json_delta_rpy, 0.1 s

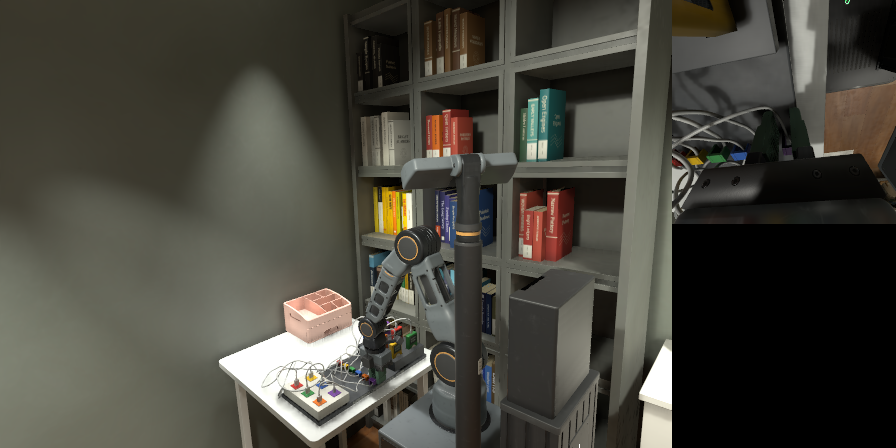R 360 -6 30, 0 -7 -100, -100 0 0, 17. Base. Camera -434 832 762, 74 -65 -18, -67 -74 -6

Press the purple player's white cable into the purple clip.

{"arm": {"position": {"x": 0.0, "y": 0.0, "z": 9.0}}}
